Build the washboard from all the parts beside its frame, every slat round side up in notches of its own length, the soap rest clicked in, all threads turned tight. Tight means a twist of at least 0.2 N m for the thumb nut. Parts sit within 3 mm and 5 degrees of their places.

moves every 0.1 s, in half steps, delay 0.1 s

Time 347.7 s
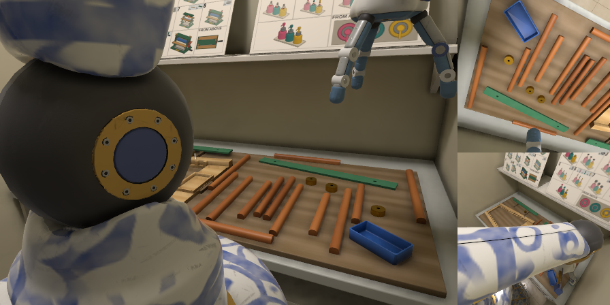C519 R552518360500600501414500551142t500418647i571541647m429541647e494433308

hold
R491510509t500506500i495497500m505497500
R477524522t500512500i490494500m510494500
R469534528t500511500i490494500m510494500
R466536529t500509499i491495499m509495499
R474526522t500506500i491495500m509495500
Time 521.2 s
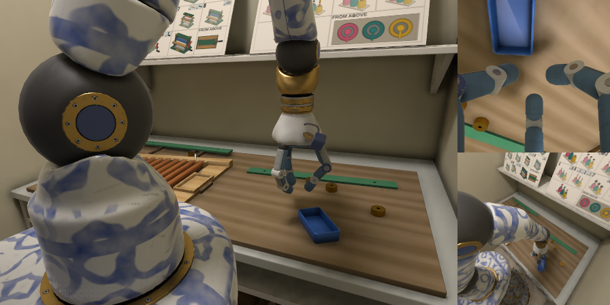C519 R523568391501600500408500538025t500477643i518509642m483510642e499442345

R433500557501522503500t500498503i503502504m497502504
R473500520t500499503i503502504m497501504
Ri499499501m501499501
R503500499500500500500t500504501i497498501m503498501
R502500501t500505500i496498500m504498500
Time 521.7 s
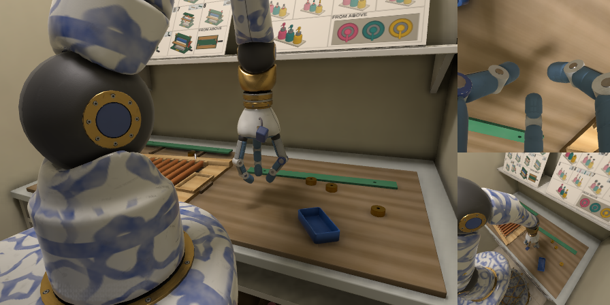C519 R511568400500600501413499550028t500477647i519511646m481511646e496443350

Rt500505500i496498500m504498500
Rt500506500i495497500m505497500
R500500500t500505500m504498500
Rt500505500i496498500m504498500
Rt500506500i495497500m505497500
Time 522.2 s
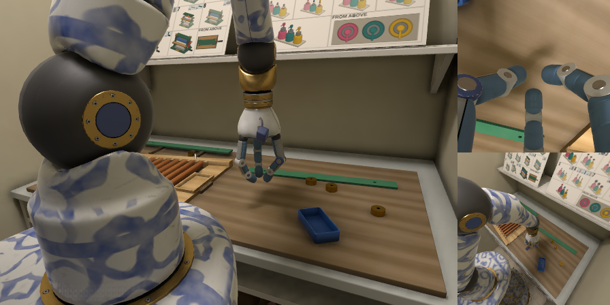C519 R511568400500600500413500550014t500485647i514508647m487508647e496443350

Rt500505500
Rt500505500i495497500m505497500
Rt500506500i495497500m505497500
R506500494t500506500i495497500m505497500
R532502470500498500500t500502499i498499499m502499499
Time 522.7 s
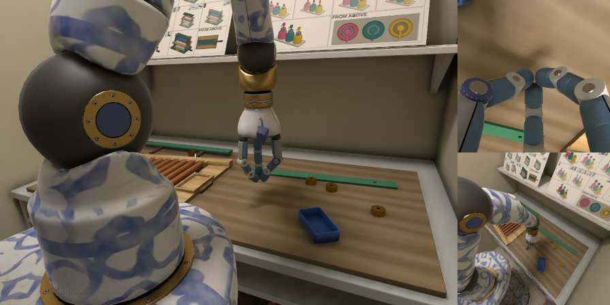C519 R511568400500600500413500550001t500492647i508505647m493504647e496443350

R561506442t500502498i497498498m504498498
R583514422500496500500t500492499i505503499m495503499
R588524418500496500500t500476501i520511501m480511501
R576536428500496500500t500473500i528516500m472516500
R557538447t500473500i524514500m475514500
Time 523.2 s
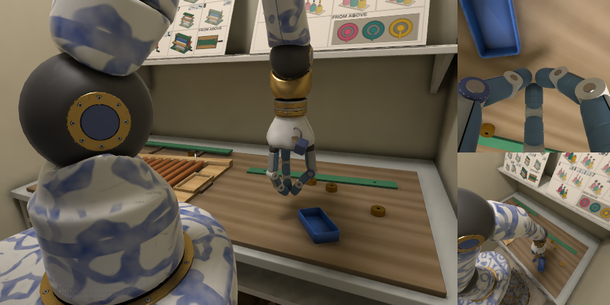C519 R530572383500600501412499547023t500479648i517510647m484509648e506444342

R530526471t500485499m485509499
Rt500492499m493504499
hold
R500498500
R502500501498496499500
